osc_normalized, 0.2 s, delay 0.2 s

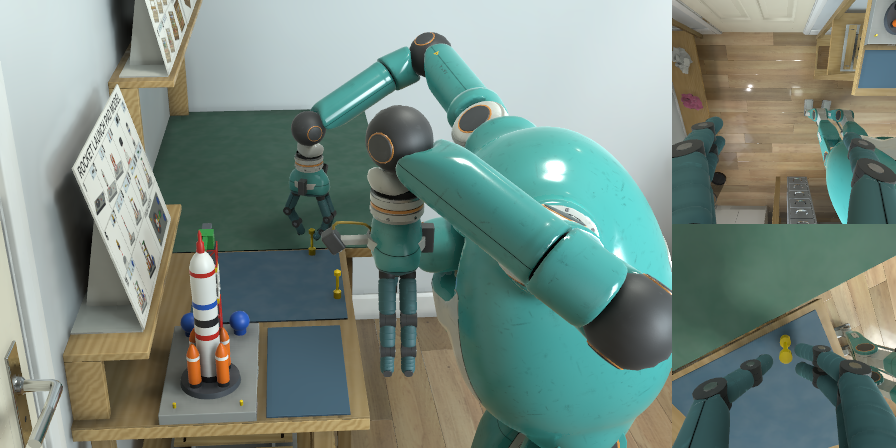R 373 -466 67, 0 0 -100, -93 36 0, 24, tips 0 -21 146, 12 20 147, -12 20 147. L 259 391 369, 0 0 -100, 0 -100 0, 126, tips 0 75 145, 12 -74 147, -12 -74 147. Base. Camera 338 1277 941, -1 -90 -44, -100 1 0

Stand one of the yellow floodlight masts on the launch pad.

[0.000, 0.000, 0.000, 0.000, 0.000, 0.000, 0.89, 0.000, 0.043, -0.024, 0.000, -0.031, -0.025, 0.000, 0.000, 0.000, 0.000, 0.000, 0.000, 0.000, 0.000, 0.000, -1.00, 0.000, 0.000, 0.000, 0.000, 0.000, 0.000, 0.000, 0.000, 0.000, 0.000, 0.000, 0.000]
